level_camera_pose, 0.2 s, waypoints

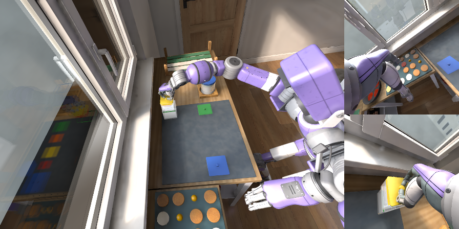R -134 734 722, -3 100 2, -84 -4 54, 4, tips 18 33 106, 18 59 108, 7 45 63, -10 43 55. L 214 577 119, 0 100 0, 100 0 5, 96, tips 15 12 123, 21 -106 124, 4 -106 125, -13 -107 122. Base. Camera 915, -11 77 63, 99 13 0
R467684430497600502416496554004t500500500i500500500m500500500r500500500 L553644280500600500600500505096t500500500i500500500m500500500r500500500 B500500500

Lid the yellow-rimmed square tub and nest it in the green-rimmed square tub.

R467684435497600503416496554000t501508496i502492497
